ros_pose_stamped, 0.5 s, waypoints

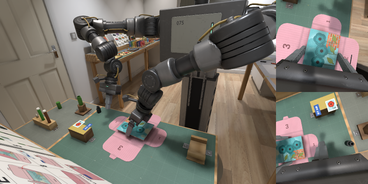R 471 -294 881, 42 3 -91, 8 -100 0, 0. L 464 -127 828, 3 -42 -91, -100 -8 0, 104. Camera 839 213 1265, -69 -56 -46, -59 80 -8
right_pose: {position: {x: 0.4715, y: -0.2944, z: 0.8805}, orientation: {x: -0.976, y: -0.040, z: -0.216, w: 0.009}}
right_gripper: {position: 0.0000}
left_pose: {position: {x: 0.4640, y: -0.1267, z: 0.8281}, orientation: {x: 0.719, y: -0.661, z: 0.160, w: 0.147}}
left_gripper: {position: 0.1043}

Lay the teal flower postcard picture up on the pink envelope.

right_pose: {position: {x: 0.4711, y: -0.2944, z: 0.8806}, orientation: {x: -0.975, y: -0.039, z: -0.216, w: 0.008}}
right_gripper: {position: 0.0003}
left_pose: {position: {x: 0.4631, y: -0.1262, z: 0.8178}, orientation: {x: 0.720, y: -0.660, z: 0.159, w: 0.147}}
left_gripper: {position: 0.0995}
